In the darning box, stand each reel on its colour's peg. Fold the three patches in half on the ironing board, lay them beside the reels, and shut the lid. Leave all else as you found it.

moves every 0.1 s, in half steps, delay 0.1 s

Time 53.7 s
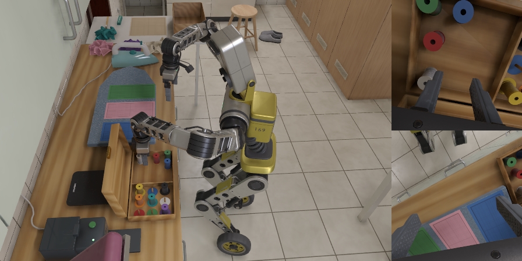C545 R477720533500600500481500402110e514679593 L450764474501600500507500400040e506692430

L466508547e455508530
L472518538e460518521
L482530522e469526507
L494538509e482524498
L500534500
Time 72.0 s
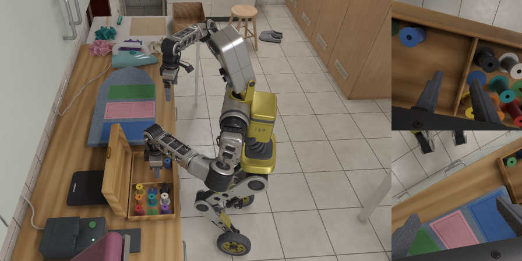C545 R477720533500600500481500402110e514679593 L466764459500600499507499400040e521710412

L524500562
L524502560
L522510551
L517522539
L509534523
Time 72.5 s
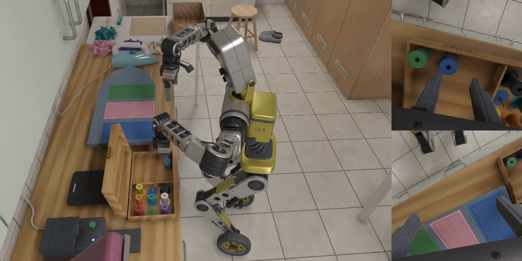C545 R477720533500600500481500402110e514679593 L472765475500600499507499400040e517699419

L502540507
L500534500
L500524500
L500512500
hold
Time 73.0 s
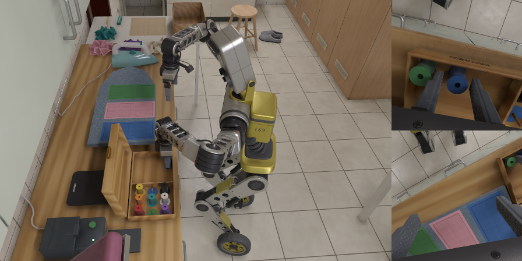C545 R477720533500600500481500402110e514679593 L473774478500600500507500400040e513699421

hold
hold
L500500500500500500483
hold
hold
hold
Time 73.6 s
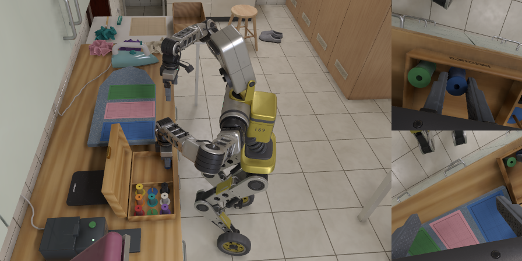C545 R477720533500600500481500402110e514679593 L473774478500600500507500400027e513699421

hold
L500500500500500500494
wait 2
L500488500
L500472500
L500456500
L499448498
L495450488
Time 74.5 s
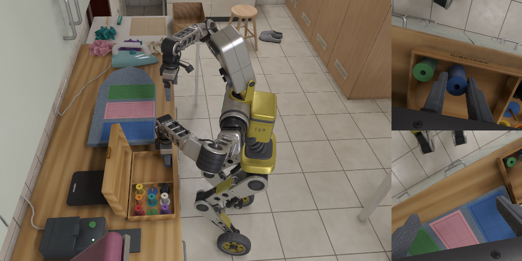C545 R477720533500600500481500402110e514679593 L473769478500600500507500400027e515698421

L489460477
L482478458
L475494444
L472500437
L475500436e509546473
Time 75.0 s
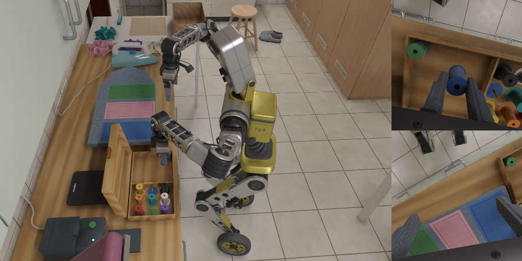C545 R477720533500600500481500402110e514679593 L470760469500600500507500400027e519702417

L475500436
L472502437
L472502437
L476502440
L481510454
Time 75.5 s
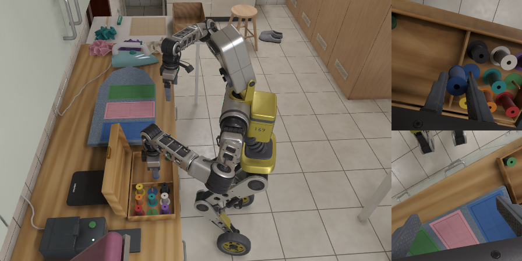C545 R477720533500600500481500402110e514678593 L463760452500600500507500400027e522713411

L487518470
L495522486
L499518498
L500512500
hold
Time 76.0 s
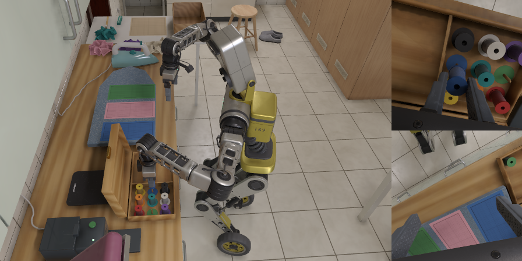C545 R477720533500600500481500402110e514678593 L460764444500600500507500400027e522718409

hold
hold
L500502502
L500506502
L500510500
L500516500
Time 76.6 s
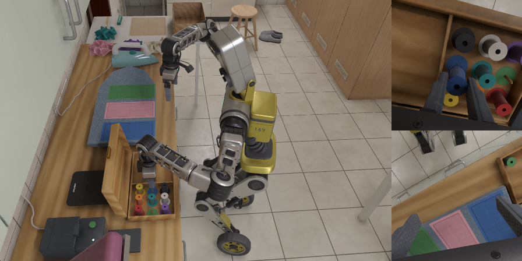C545 R477720533500600500481500402110e514678593 L460766445500600500507500400027e522719409

L500518500
L500520500
L500520500
L500520500
L500516500
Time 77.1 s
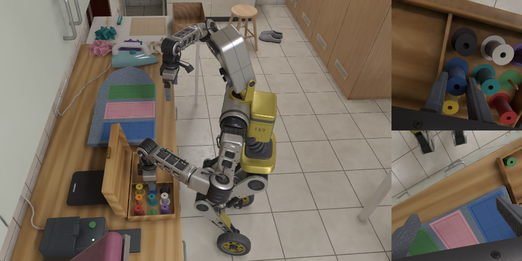C545 R477720533500600500481500402110e514678593 L460770444500600500507500400027e522722408

L500514500
L500510500
L500506500
L500504500
hold
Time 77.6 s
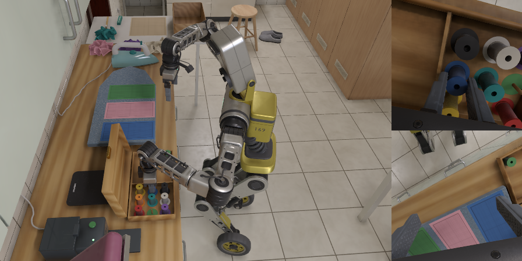C545 R477720533500600500481500402110e514678593 L460774444500600500507500400027e522725408

L500500500
hold
L500500500500500500513
hold
hold
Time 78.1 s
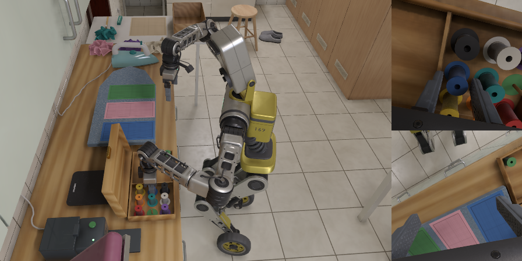C545 R477720533500600500481500402110e514678593 L460774444500600500507500400040e522725408

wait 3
L500486500
L500472500
L501462502
L502458507
L506466524
